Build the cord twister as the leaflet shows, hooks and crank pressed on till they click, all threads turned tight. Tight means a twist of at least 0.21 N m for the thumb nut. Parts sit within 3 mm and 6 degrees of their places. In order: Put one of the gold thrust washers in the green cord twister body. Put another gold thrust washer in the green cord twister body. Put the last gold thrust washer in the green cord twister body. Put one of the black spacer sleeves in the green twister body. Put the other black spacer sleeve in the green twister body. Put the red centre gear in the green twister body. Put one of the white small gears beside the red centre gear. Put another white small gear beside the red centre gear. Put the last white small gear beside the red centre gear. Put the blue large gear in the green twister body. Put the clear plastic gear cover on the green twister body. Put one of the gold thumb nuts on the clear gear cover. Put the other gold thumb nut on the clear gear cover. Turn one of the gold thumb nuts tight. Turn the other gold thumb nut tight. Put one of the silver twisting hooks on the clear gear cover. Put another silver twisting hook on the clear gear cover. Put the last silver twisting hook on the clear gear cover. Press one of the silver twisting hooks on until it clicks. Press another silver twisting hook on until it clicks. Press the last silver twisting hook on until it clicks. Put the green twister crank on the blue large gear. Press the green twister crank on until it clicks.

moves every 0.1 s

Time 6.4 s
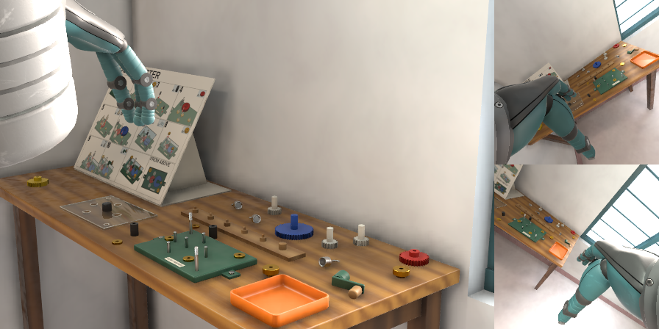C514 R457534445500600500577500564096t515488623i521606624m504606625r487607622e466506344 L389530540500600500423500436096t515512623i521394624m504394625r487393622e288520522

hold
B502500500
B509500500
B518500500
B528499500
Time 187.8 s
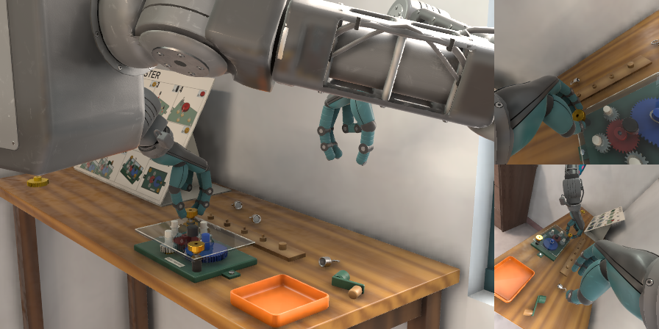C514 R539564530500600499432501573039t515520624i524573626m506574625r490540566e567525426 L473602582500600501429500430020t515471624i524436625m506436625r490457556e370526584

R478512501500481500500
R478513502500480500500
R478513502500480500500 Lt503481494
R478513501500480500500e498508521
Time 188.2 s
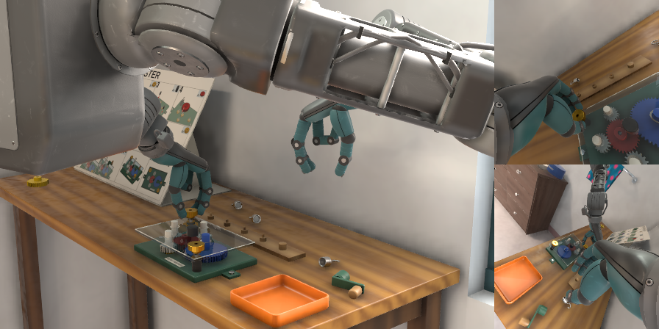C514 R530569531500600499415500552039t515520624i524573626m506574625r490540566e567530434 L473602582500600501429500430020t515471624i524436625m506436625r490457556e370526584

R477512501500480500500
R478512502500480500500
R478512502500480500500
R478512502499480500500
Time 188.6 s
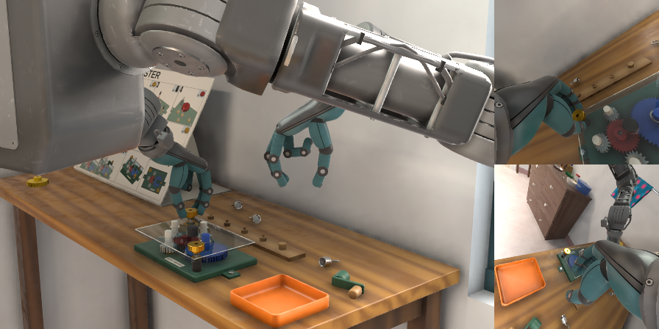C514 R521574532500600500403500526039t515520624i524573626m506574625r490540566e565533443 L473602582499600501429500430020t515471624i524436625m506436625r490457556e370526584

R477512501499480500500
R477512502500480500500
R478512501500481500500
R478512502500481500500
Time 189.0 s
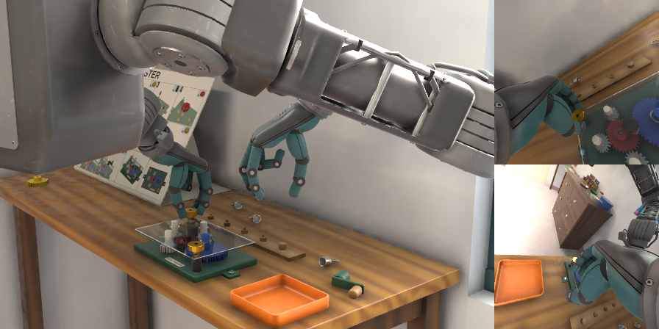C514 R510580533500600499400500495039t515520624i524573626m506574625r490540566e562538453 L473602582499600501429500430020t515471624i524436625m506436625r490457556e370526584

R478512502500480500500
R478513502500480500500
R478513501500480500500e489504525
R477513501500480500500
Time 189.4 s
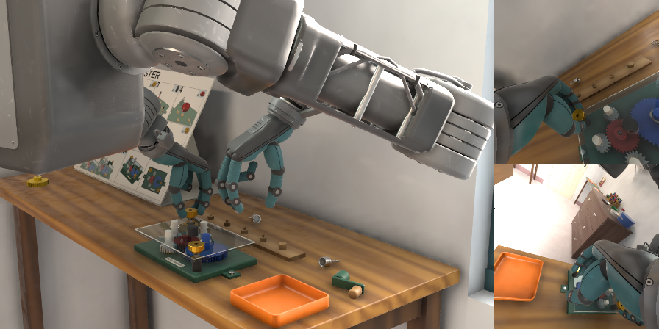C514 R501585533500600500406500467039t515520624i524573626m506574625r490540566e558541463 L473602582499600501429500430020t515471624i524436625m506436625r490457556e370526584

R478512502500480500500
R478512502500481500500
R478512502500481500500
R477512501500480500500
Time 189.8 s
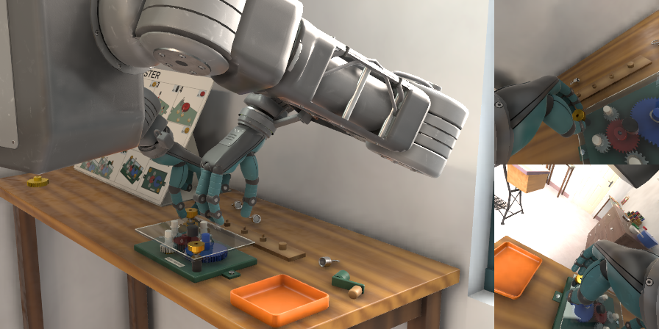C514 R492590535500600500419499442039t515520624i524573626m506574625r490540566e552543473 L473602582499600501429500430020t515471624i524436625m506436625r490457556e370526584

R477512501500480500500
R478512501500480500500
R479512501500481500500
R480511502500482500500
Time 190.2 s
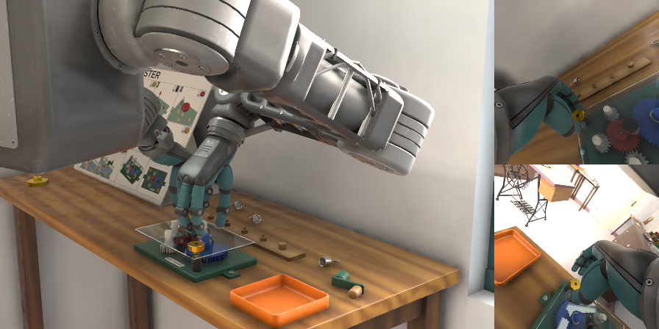C514 R483595535499600500438499422039t515520624i524573626m506574625r490540566e544545482 L473602582499600501429500430020t515471624i524436625m506436625r490457556e370526584

R483510501500485499500
R487507501500489500500
R494504500500494500500
R498501499
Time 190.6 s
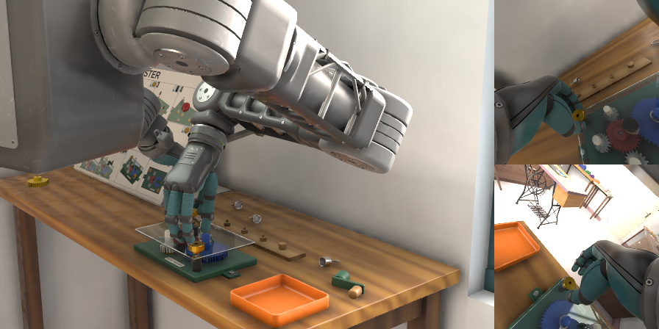C514 R479597536499600500449499414039t515520624i524573626m506574625r490540566e539546488 L473602582499600501429500430020t515471624i524436625m506436625r490457556e370526584

hold
Lt504481494i498510497
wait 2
R501506499
R501511498
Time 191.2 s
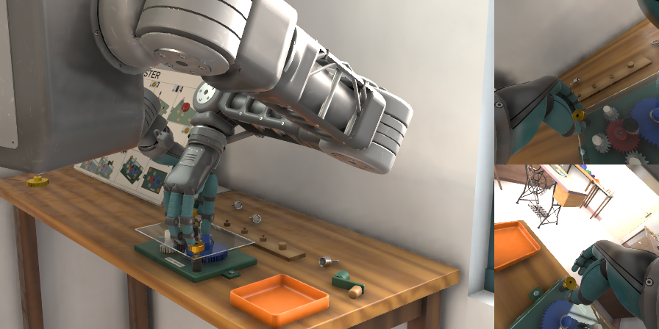C514 R479599536500600500449500414039t515520624i524573626m506574625r490540566e539546487 L473602582500600501429500430020t516471624i523436625m506436625r490457556e370526584

R501515498
R500513499
R500508500
hold
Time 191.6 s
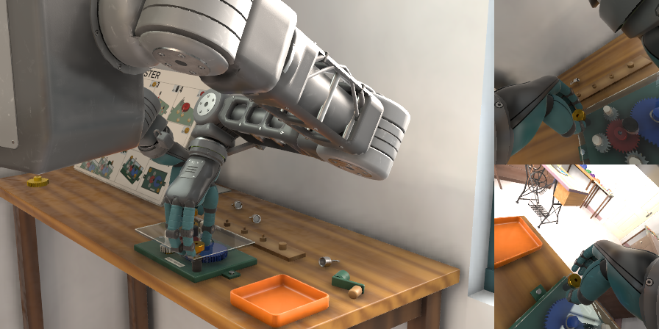C514 R479603536500600500449499414039t515520624i524573626m506574625r490540566e538548487 L473602582500600501429500430020t516471624i523436625m506436625r490457556e370526584

R500501499
Re502497501
R500500499
hold
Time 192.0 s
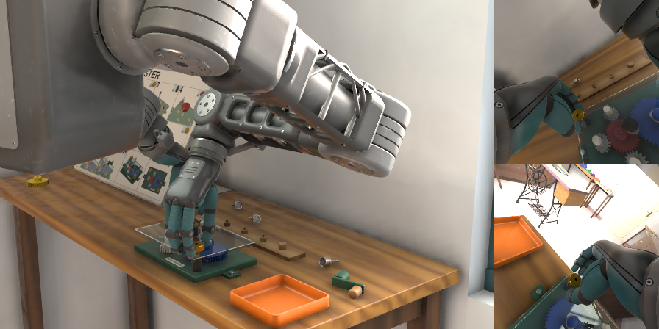C514 R479603536500600500449500414039t515520624i524573626m506574625r490540566e538547487 L473602582500600501429500430020t516471624i523436625m506436625r490457556e370526584

Rt500505500i500494500m500496500
hold
Rt500505500i500494500m500496500
Rt500504500i500494500m500496500
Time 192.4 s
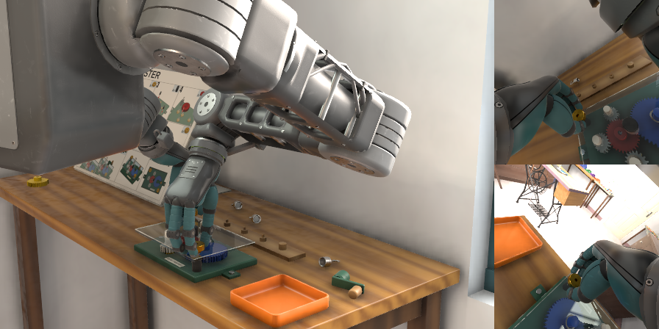C514 R479603536500600500449500414028t515525624i524567626m506570625r490540566e538547487 L473602582500600501429500430020t516471624i523436625m506436625r490457556e370526584

Rt500504500i500494500m500496500
Rt500504500i500494500m500496500
Rt500499500i500499499m500496500
Rm500496500
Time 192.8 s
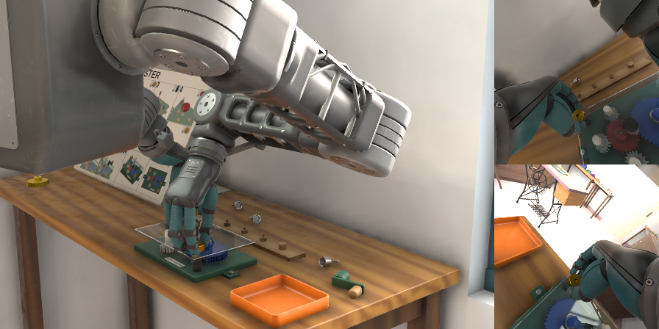C514 R479603535500600500449499414024t515526625i524565626m506565625r490540566e538547487 L473602582500600501429500430020t516471624i523436625m506436625r490457556e370526584

Rt500501500i499497499m500501500
Rt501509498i499492499m500498499r500500499
Rt501516496i498490498m500495498r500500497
Ri498490497m500493497
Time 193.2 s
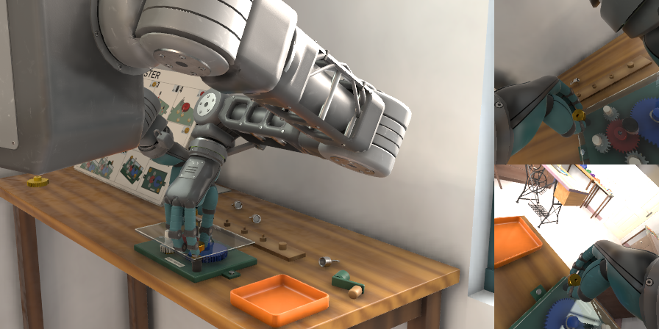C514 R479603535500600500449500414021t515528624i524563626m506565625r490540564e539547487 L473602582500600501429500430020t516471624i523436625m506436625r490457556e370526584

R500500500500503500500i498490497r500500497 L500501499500504500500
R500500500500520500500t501514496r500500497 L500501499499520500500
R500499500500537500500t501516496i498489497 L500501499499537501500
R500499500500542501500t502518495m499493498r500500497 L499500499500542501500t502482494e493476503
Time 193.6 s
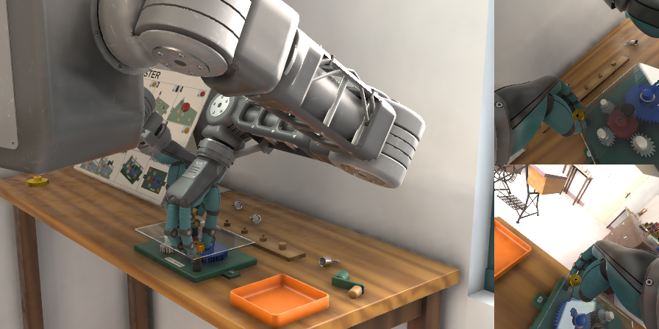C514 R479603535500600499423500436021t514528624i524563626m507565625r490540561e542549482 L473602582499600500410499457020t517471624i523436625m506436625r490457556e367523584

R500499500500536501500t503519494i498487496m499492497 L499500499500536500500e501471505
R500499500500530500500t503520494m499491497r500501497 L499500499499530500500
R500500500500527500500 L499500500499527500500
R500499500500526500500t503519494r500501498 L499500500499526500500
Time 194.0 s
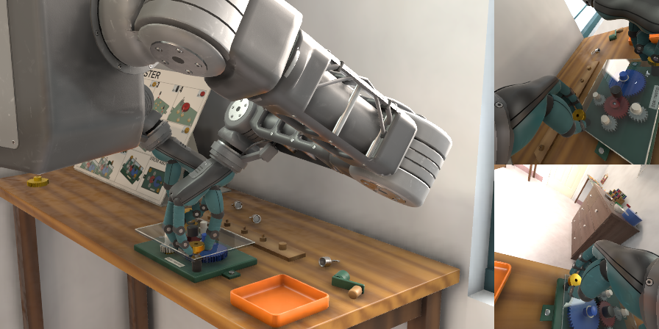C514 R479603535500600499404499473020t514529624i525563626m506564625r490541557e547551471 L473602582499600500400499499020t517471624i523435625m506436625r490457556e369513586

R500499500500526500500 L499500500500525500500
R500500501500525500500e510501480 L500500500500525501500e504507500
R500500500500525501500r500502499 L500500500500525501500t500482495
R501499500501524500500 L499500500500525500500
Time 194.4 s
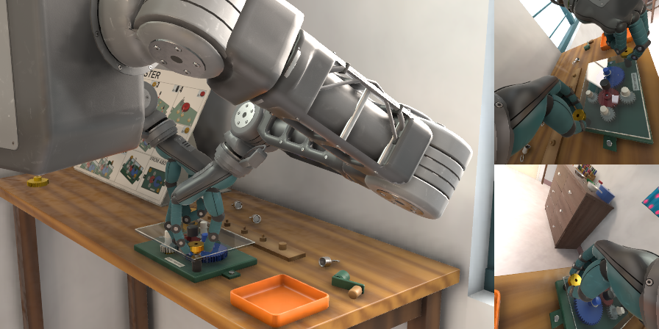C514 R479603535499600499400499509020t515529624i525563626m506564625r490543556e551552463 L473602582499600501406499533020t516471624i523435625m506436625r490457556e372514586

R501499500500529500500 L499500500500530500500
R500500501500538500500e504507471 L500500500500539501500
R500500500500546500500e492523463 L500501501500547501500
R501500500500551500500e482532460 L500500501500552500500
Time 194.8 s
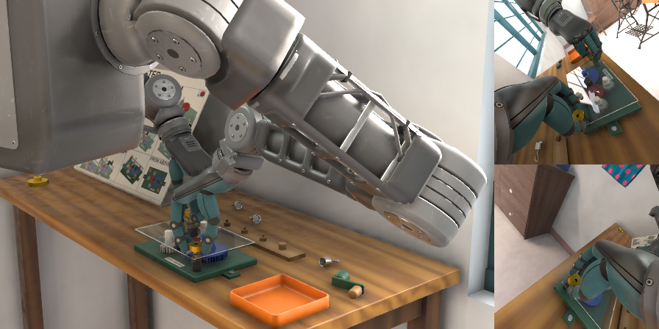C514 R479603535499600499415500552020t515529624i525563626m506564625r490543556e551557452 L473602582499600501431499572020t516471624i523436625m506436625r490457556e379520586

R501500500500555500500 L500500501499555500500
R501500500500558499500 L500500500500557501500e554505497
R501500500500559499500 L500500500500559501500
R501500500500560499500 L500500500500560501500e553498490
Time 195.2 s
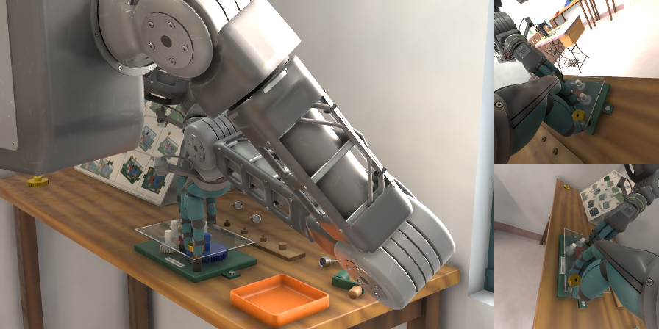C514 R479603535498600499487501599020t515529624i525563626m506564625r490543556e540570441 L473602582500600500513500599020t516471624i523436625m506436625r490457556e399523585

R501499500500560499500 L500500500500560501500
R501499500500560499500i497486495m500492497 L500500500501560501500e542492489
R501499499500557499500 L500500500501557501500
R500499499500539499500 L500500500501539501500
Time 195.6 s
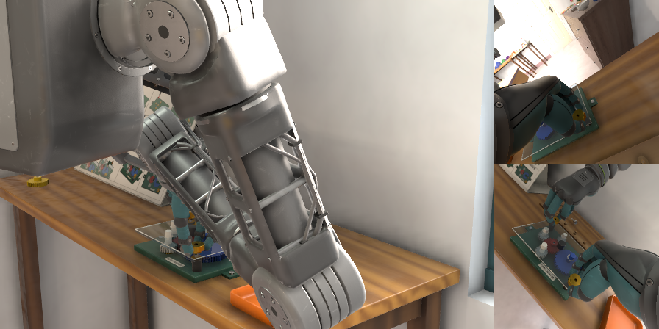C514 R479603535498600500563502578020t515529624i525563626m506564625r490543556e517583444 L473602582499600500581500559020t516471624i523436625m506436625r490457556e416521580

hold
R501499499 L500500500500503500500
hold
hold
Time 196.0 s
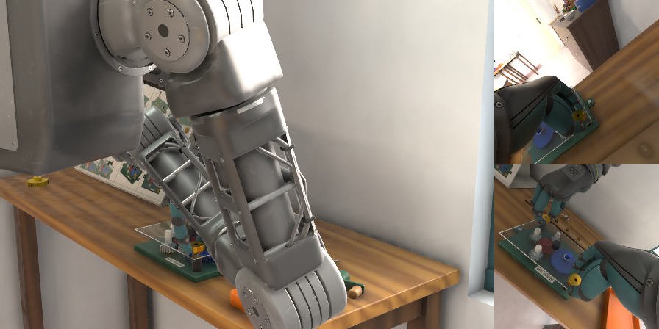C514 R479603535498600500568501573020t515529624i525563626m506564625r490543556e513584446 L473602582499600500584500554020t516471624i523436625m506436625r490457556e417521580

Rt502515496i497489497m500494498 Lt501485495i499508498m500507497
Rt501506499i499496499m500498499 Lt500494498i500503499m500503499
Rt500499500i500501500m500501500 Lt500501500i500499500m500499500
Rt500497500i500503500m500503500 Lt500503500i500497500m500497500
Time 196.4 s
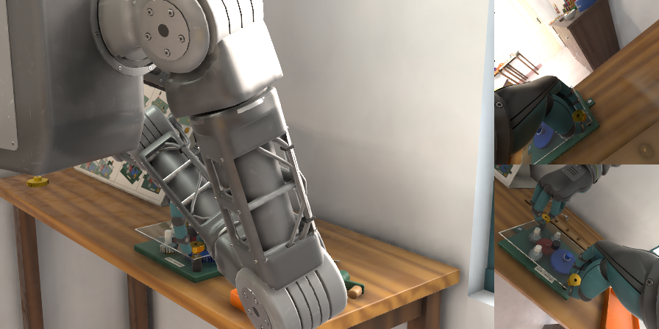C514 R479603535499600500568501573022t516528625i525564626m506565625r490543556e513584446 L473602582499600500584500554022t516473624i524435625m506436625r490457556e417521580

Rt499495500i500504500m500505500 Lt500504500i500495500m500495500
Rt499494500i499508499m500506500r500498504 Lt500505500i500494500m500494500r500501504
Rt500497500i499506499m500504500r500499505 Lt500503500i500497500m500496500r500502506
Ri499503499r500499505 Li500499500r500502508
